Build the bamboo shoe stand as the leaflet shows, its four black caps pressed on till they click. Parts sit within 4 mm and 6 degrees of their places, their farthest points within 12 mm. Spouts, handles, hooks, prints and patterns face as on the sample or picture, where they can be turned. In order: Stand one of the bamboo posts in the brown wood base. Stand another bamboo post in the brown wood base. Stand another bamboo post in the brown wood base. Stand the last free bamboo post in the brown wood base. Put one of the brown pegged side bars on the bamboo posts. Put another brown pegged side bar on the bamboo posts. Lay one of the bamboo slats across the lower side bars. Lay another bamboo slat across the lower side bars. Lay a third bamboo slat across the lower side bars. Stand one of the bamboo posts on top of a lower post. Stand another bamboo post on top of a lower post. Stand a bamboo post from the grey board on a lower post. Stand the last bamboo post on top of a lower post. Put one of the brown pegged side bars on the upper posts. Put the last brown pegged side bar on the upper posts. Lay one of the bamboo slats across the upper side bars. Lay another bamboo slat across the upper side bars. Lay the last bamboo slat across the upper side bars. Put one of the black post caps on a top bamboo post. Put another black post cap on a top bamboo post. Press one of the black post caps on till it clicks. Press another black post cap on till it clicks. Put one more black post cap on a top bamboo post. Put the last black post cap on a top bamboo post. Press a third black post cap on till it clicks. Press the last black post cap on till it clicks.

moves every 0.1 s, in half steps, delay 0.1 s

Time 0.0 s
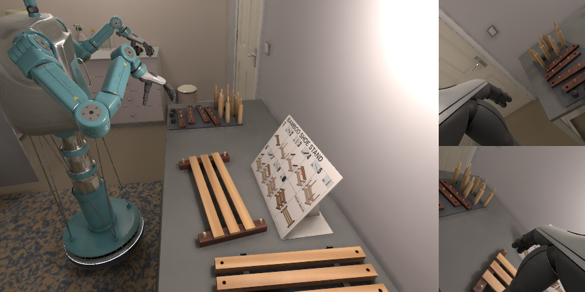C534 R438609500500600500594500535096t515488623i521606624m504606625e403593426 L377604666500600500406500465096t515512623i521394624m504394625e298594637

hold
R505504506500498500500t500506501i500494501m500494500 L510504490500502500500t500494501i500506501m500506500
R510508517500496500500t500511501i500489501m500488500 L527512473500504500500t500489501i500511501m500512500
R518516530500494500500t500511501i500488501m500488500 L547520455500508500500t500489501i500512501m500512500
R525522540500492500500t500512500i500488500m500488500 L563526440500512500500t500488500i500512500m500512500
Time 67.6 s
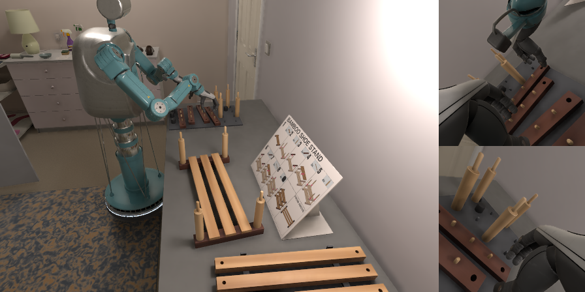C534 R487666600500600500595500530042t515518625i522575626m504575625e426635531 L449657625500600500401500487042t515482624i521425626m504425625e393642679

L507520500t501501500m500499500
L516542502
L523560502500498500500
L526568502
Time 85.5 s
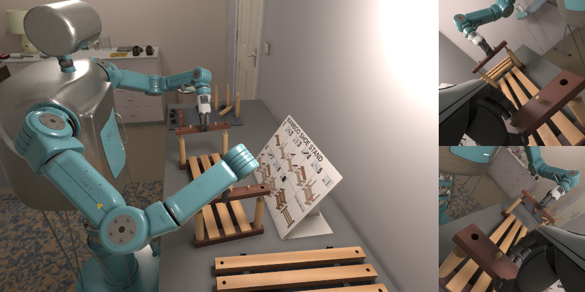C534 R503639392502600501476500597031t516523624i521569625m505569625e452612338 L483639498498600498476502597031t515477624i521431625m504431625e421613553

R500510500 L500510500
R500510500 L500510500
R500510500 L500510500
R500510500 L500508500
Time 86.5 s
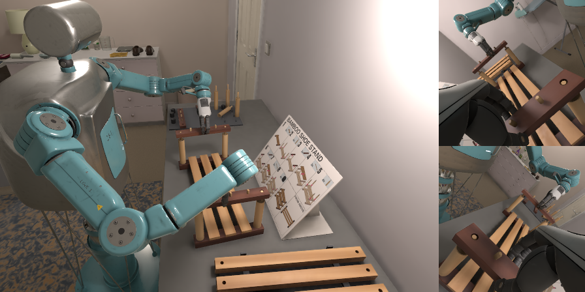C534 R503642392502600501476500597031t516523624i521569625m505569625e451613338 L483642498498600498476502597031t515477624i521431625m504431625e420614552

R500506497501494498500t502531489 L498504499
R501508498500494500500 L498506499502502501500
R501508498500494500500 L500506500
R504508498500494500500 L502506501
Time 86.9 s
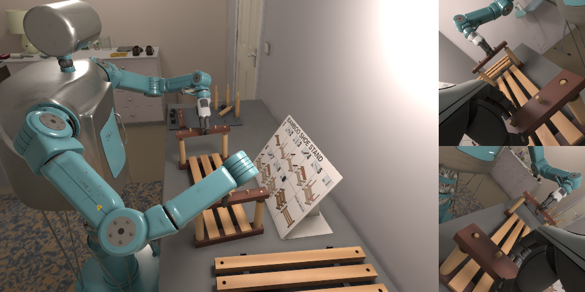C534 R503643392502600501472499596031t516523624i521569625m505569625e451613338 L483643498498600498476501597031t515477624i521431625m504431625e420614552

R504506498500494500500 L502506501
hold
R502504501 L502508501
R502506501
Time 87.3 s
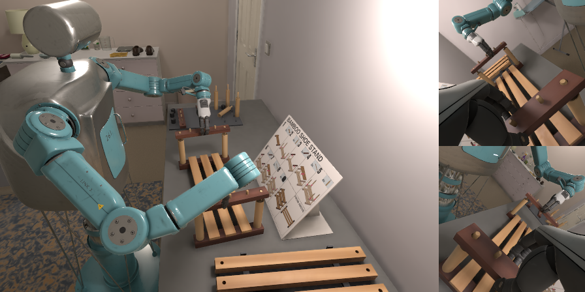C534 R503644392503600502469499595031t516524624i520570626m505569625e452613339 L483643498498600498477501597031t516477624i521431625m504431625e420614552

hold
R504506501 L503506502500500500500
R504508501t500530490i500478493
L504508501
hold
Lt501469489
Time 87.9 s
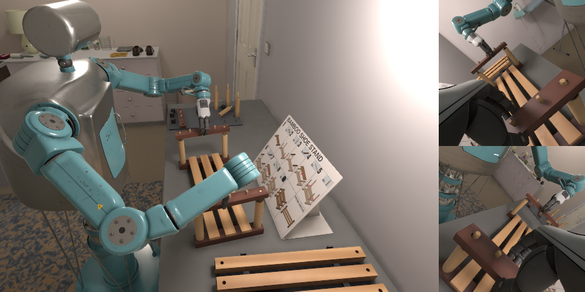C534 R502644392503600502469499595031t517524624i521570626m505569625e452613339 L482643498498600498477501597031t516477624i521431625m504431625e420614552

hold
hold
hold
R500502500t499526492i499482494m500492497 L500504503t500473492i500518495m500509497
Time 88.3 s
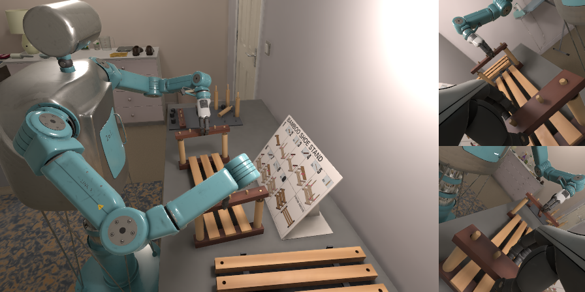C534 R503645392503600502469499595031t516524624i522569626m505569625e452613339 L483643498498600498477501597031t516477624i521431625m504431625e420614552

R500500500t500511498i499492498m500496499 L500502503t500488498i500508499m500504499
R500498500t500499500i500501500m500501500 L500500500t500501500i500499500m500499500
R500494500t500499500 L500496500t500501500
R498486499t500499500i500502500m500502500 L500486500t500501500i500498500m500498500
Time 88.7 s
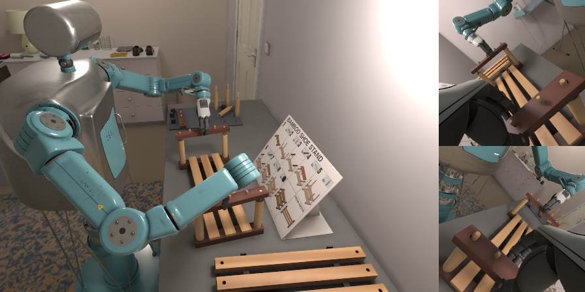C534 R503645392503600502469499595034t516522624i521571626m505570625e452613338 L482643498498600498477501597034t516479624i521430626m504430625e420614552

R500476500499500502500t500499500i500502500m500502500 L499476502t500501500i500498500m500498500
R509478501499502502500t500497500i500503500m500503500 L496478502502500497500t500502500i500497500m500497500
R519486504498504503500 L494490501504498495500m500498500
R525494503498506503500t500498500m500501500 Lt500501500
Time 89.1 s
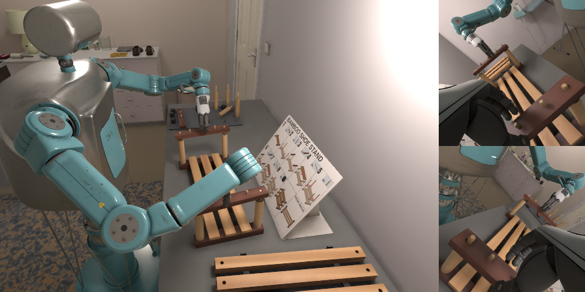C534 R504641392502600501470500595039t516520624i521574626m505573625e453612339 L482639498499600499477500597038t516480624i521427626m504427625e420613553

R525500503498506503500t499500500 L497500500
R516502502498504503500
Rt499501500i500499500
Lt499499500
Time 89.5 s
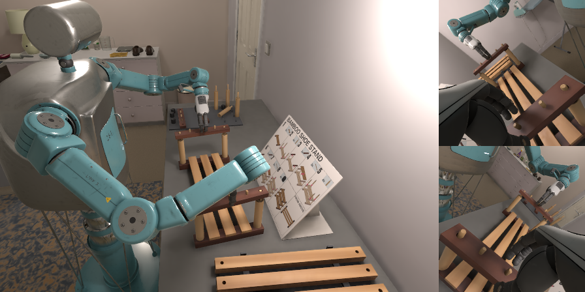C534 R508640392499600499473500596040t515519624i521575626m505574625e456610343 L482639498500600500476500597039t516481624i521426626m504427625e419612554

hold
Rt500503500i500496500m499498500 Lt500497500i500504500m500502500
Rt500505500i500493500m499496500 Lt500495500i500506500m500505500
Rt500505500m500496500 Lt500495500i500507500
Rt500505500i500493499m500495500 Lt500495500i500507499m500505500
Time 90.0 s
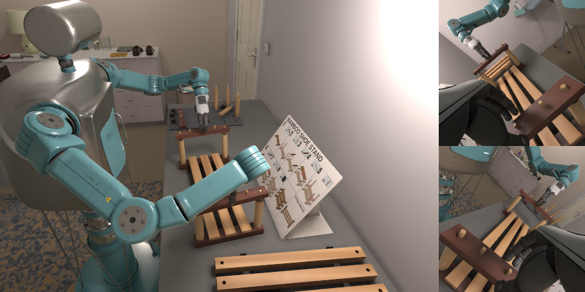C534 R508640392499600499473501596033t515522624i521569626m504571625e456610343 L481639498500600500476500597032t515477624i521430626m504429625e419612554

Rt500504500i500493499m500496500 Lt500496500i500507499m500505500
Rt500504500i500494500m500496500 Lt500496500i500506500
Rt500504500i500496500m500495500 Lt500496500m500505500
Rt500505500i500496500 Lt500495500i500504500m500505500
